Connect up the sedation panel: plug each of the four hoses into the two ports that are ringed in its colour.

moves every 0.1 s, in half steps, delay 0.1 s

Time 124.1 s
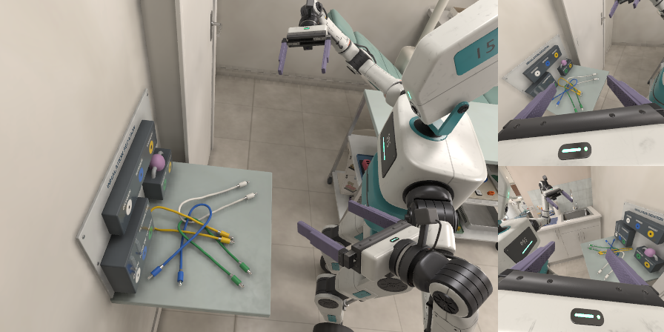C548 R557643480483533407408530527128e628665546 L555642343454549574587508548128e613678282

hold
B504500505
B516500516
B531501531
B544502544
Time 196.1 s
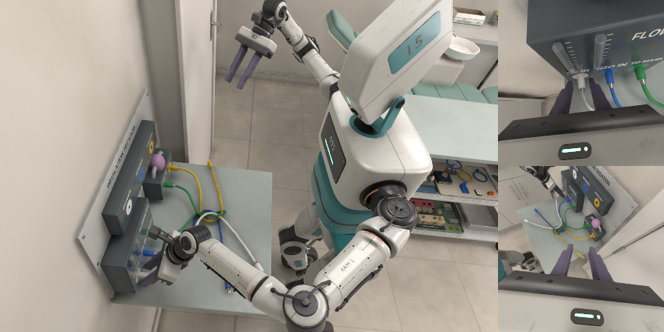C548 R503660481458577452424499565040e572661549 L448739348444583499506505600040e545670304

L513496500501502498500
L521486500
L525472506501504498500
L528466525500508500500
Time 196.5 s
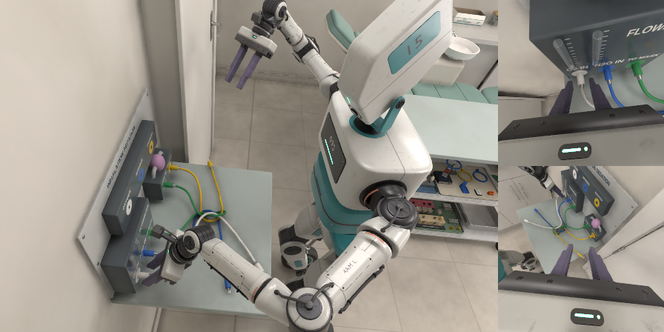C548 R503660481458577452424499565040e572661549 L451736348444583500507504600040e546669302

L531470549502514501500
L532482576502522501500
L532492597502528501500
L529498611502532501500e476498526
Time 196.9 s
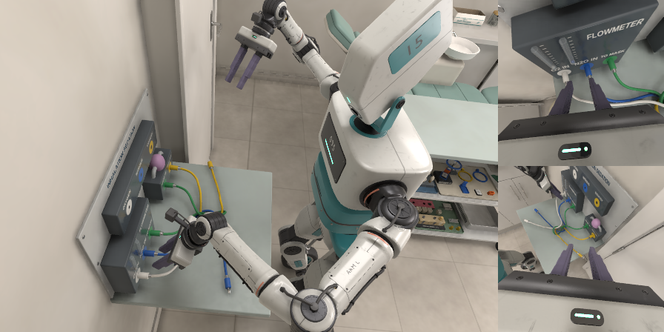C548 R503660481458577452424499565040e572661549 L458731361444583509520503598040e547667301

L529500613502534501500
L531500614502534499500
L531498614502532499500
L531498614502532501500
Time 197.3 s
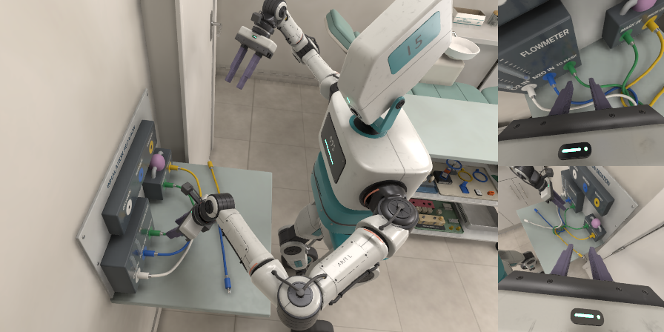C548 R503660481458577452424499565040e572661549 L465731386449583523544502590040e542668307

L531502614504534501500e469500547
L531502612504534501500
L531502612502534501500
L533504612502532501500
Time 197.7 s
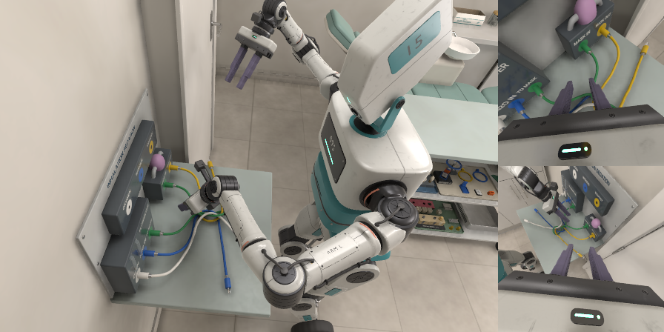C548 R503660481458577452424499565040e572661549 L472731411456582537565501576040e535668318

L531504612504532501500
L532504610504534501500
L534504610504534501500
L534504610502532501500
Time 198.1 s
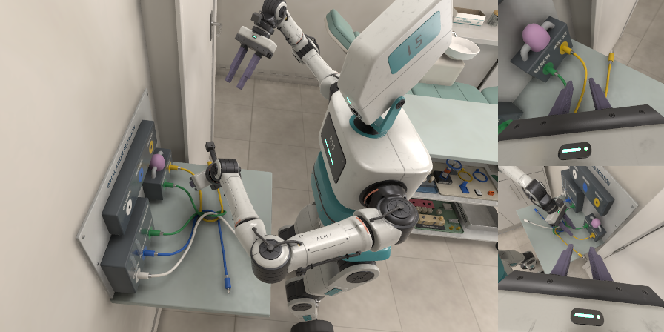C548 R503660481458577452424499565040e572661549 L479732436466581548582501557040e529671332

L532504610502532501500
L530508601504530501500e492510577
L526514587504526501500e496510568
L519520562502518501500
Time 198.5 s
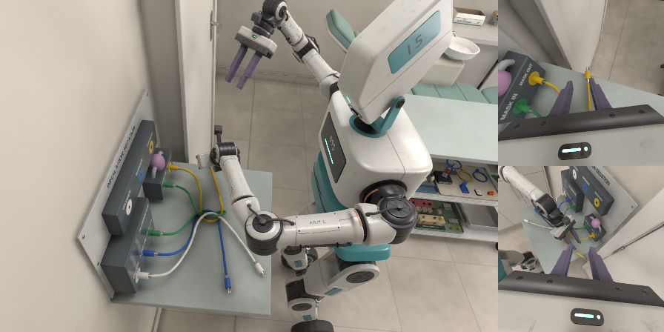C548 R503660481458577452424499565040e572660549 L486733460479580556593500536040e526673349

L513526535500510500500
L506524514502506501500
L501516504
L498508499
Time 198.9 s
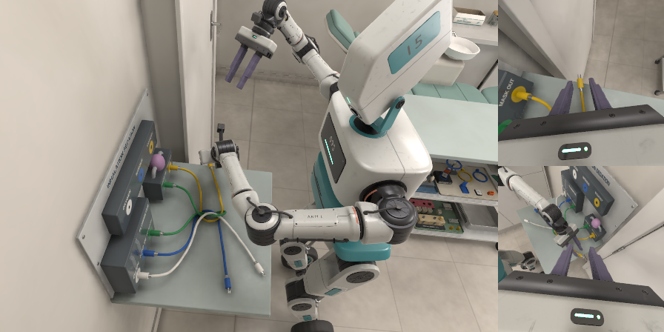C548 R503660481458577452424499565040e572661549 L488739467483579558596500528040e527676358

hold
hold
L500500500
L496510505
L493524510500498500500
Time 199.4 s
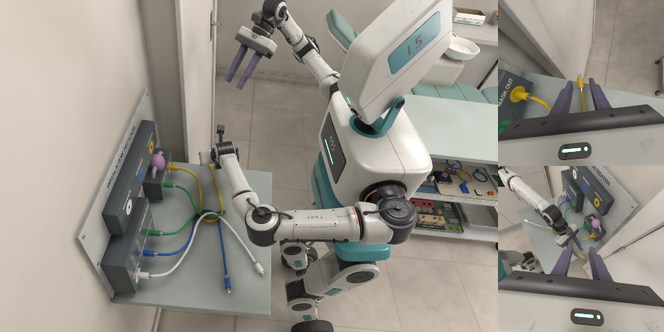C548 R503660481458577452424499565040e572661549 L488739467483579559596500528040e527677357

L492536514
L492540512
L496534507
L498522501
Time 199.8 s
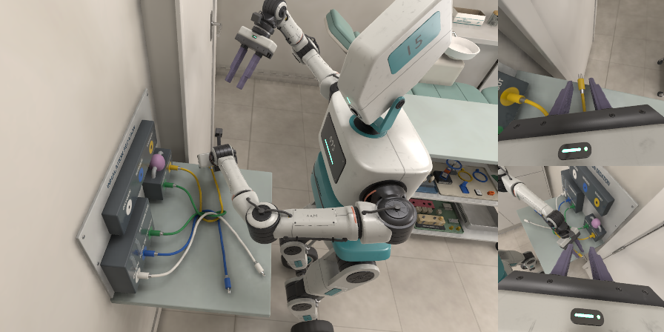C548 R503660481458577452424499565040e572661549 L487746469483579558596500529040e528681362

hold
L500502500
hold
L500500500502500501460
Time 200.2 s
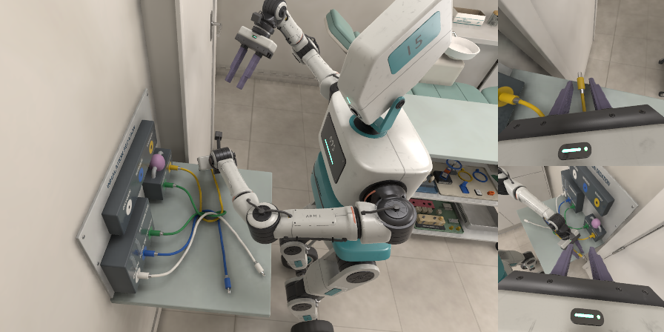C548 R503660481458577452424499565040e572661549 L486749469482579558596500529040e529683362

hold
hold
hold
hold
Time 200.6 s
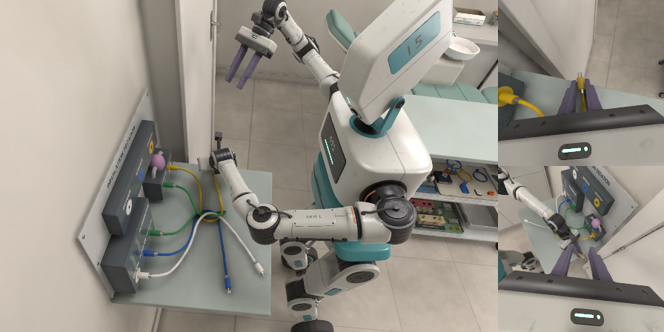C548 R503660481458577452424499565040e572661549 L486749470482579559596500529017e529683362

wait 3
L498496499
L498488499500498500500
L497470497500496500500
L496450493500492500500
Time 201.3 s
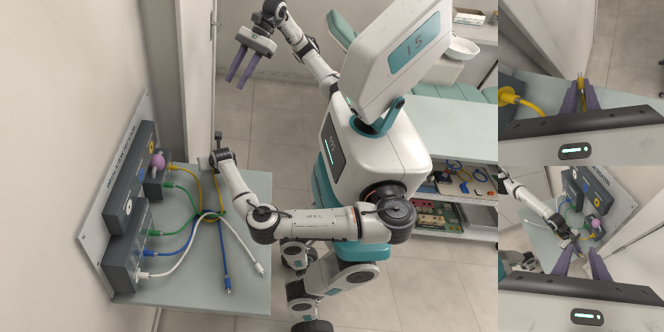C548 R503660481458577452424499565040e572661549 L486748469482579559595500530016e528682362

L489428486502484499500
L484410483503476497500
L480402477503470497500
L479398473505468497500
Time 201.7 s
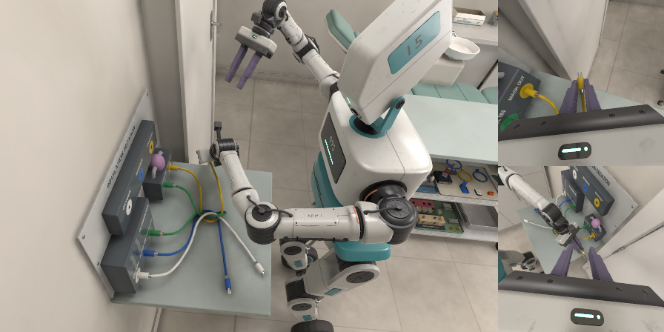C548 R503660481458577452424499565040e572661549 L484733467475578558591499541016e526674357

L476398470505466497500
L476402470505464497500
L474416469505464497500
L472430467505464497500
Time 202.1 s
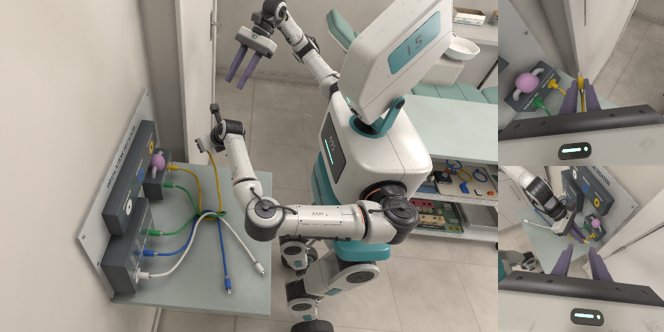C548 R503660480458577452424499565040e572661549 L479711460462576552578495563016e525662353

L472446462505464497500
L470458460505464497500
L470466460506464495500
L469470457506464495500
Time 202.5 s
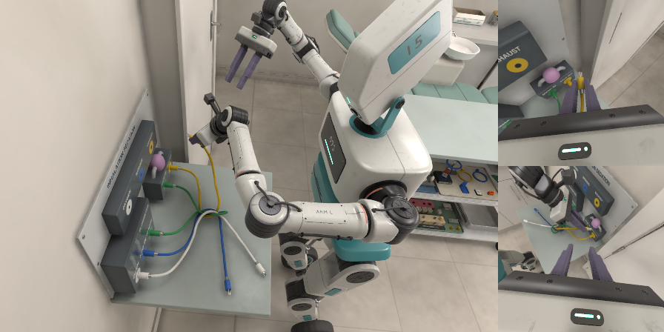C548 R503660481458577452424499565040e572661549 L472698452451575544557491581016e525655350

L469474455505464497500
L468478455505462497500
L468486453505462497500
L468492453505464497500
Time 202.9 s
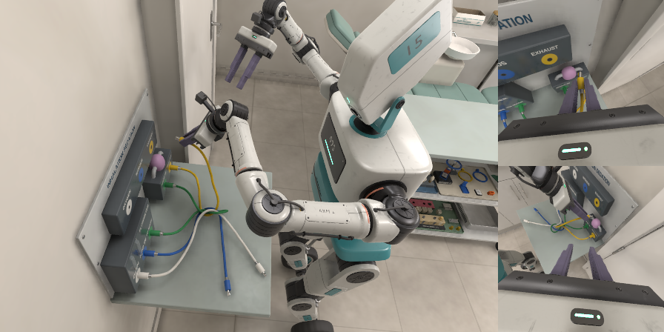C548 R503660481458577452424499565040e572661549 L465692442442575532532485593016e526651349

L464496458503470497500
L462500466502476499500
L465500479502484499500
L470500489501490498500
